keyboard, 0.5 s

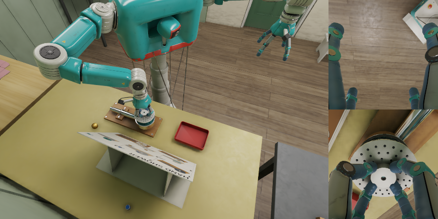R -113 682 483, 0 100 -1, 51 1 86, 30, tips 0 -21 122, 21 0 122, 0 22 123, -22 0 123. L 463 466 663, 0 100 0, -90 0 -44, 126, tips 0 73 123, 73 0 123, 0 -73 123, -73 0 123. Base. Camera 792, -2 81 59, 100 2 0

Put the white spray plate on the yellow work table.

R> a6 r15 w2 x14
